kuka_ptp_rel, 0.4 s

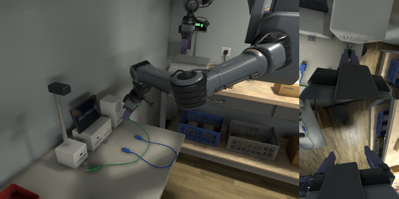R joints 159 3 -134 113 -27 50 -158, 391 -19 348, 0 0 -100, 0 -100 0, 94. L joints 68 51 -79 94 -64 -29 123, 587 291 58, 42 0 -91, 0 -100 0, 11. Torso joints 512. Base. Camera 170 1040 603, 33 -82 -46, -93 -38 2

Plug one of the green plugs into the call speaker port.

L: PTP_REL {A1 0.32, A2 -1.16, A3 0.13, A4 -2.30, A5 0.16, A6 0.50, A7 -1.13}
L: GRIP(0.0)
